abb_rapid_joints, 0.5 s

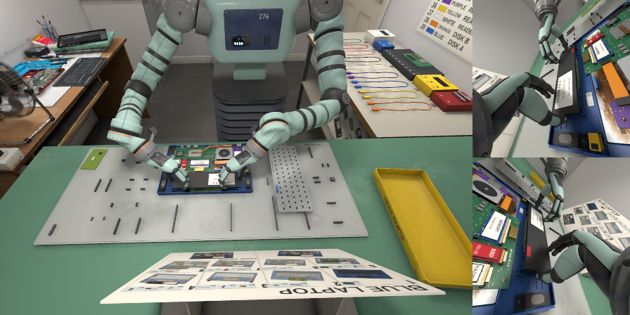R joints 28 40 -10 90 101 -81 -25, 521 -237 38, 9 18 -98, 48 86 20, 44, tips 12 11 104, 18 67 105, 3 68 105. L joints 50 16 -44 85 61 -61 13, 520 -77 38, 11 -17 -98, -50 84 -21, 46, tips 12 -9 105, 18 -68 105, 3 -68 105. Torso joints 242. Base. Camera 928 -59 581, -68 -1 -73, 1 100 -1
T_ROB_R: MoveAbsJ [28.0,40.1,-9.9,90.0,101.1,-80.8,-24.6], vmax, fine, tool0;
T_ROB_R: g_MoveTo 44.3;
T_ROB_R: Set_thumb [12.4,10.6,104.3];
T_ROB_R: Set_index [17.8,67.3,105.3];
T_ROB_R: Set_middle [3.4,67.7,105.3];
T_ROB_L: MoveAbsJ [50.2,16.4,-44.3,84.6,61.2,-61.5,12.6], vmax, fine, tool0;
T_ROB_L: g_MoveTo 45.6;
T_ROB_L: Set_thumb [12.3,-9.4,104.5];
T_ROB_L: Set_index [17.7,-67.6,105.3];
T_ROB_L: Set_middle [3.5,-67.6,105.1];
Set_torso [242.2];
Set_base [0.0,0.0,0.0];

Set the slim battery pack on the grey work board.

T_ROB_R: MoveAbsJ [40.7,37.3,-12.1,73.7,102.7,-82.5,-28.8], vmax, fine, tool0;
T_ROB_R: g_MoveTo 29.3;
T_ROB_R: Set_thumb [14.8,15.9,103.6];
T_ROB_R: Set_index [17.8,67.4,105.2];
T_ROB_R: Set_middle [3.2,68.1,105.3];
T_ROB_L: MoveAbsJ [59.4,14.0,-41.7,67.9,70.9,-57.9,0.6], vmax, fine, tool0;
T_ROB_L: g_MoveTo 31.2;
T_ROB_L: Set_thumb [14.1,-14.9,104.5];
T_ROB_L: Set_index [17.7,-67.3,105.7];
T_ROB_L: Set_middle [3.5,-67.4,105.2];
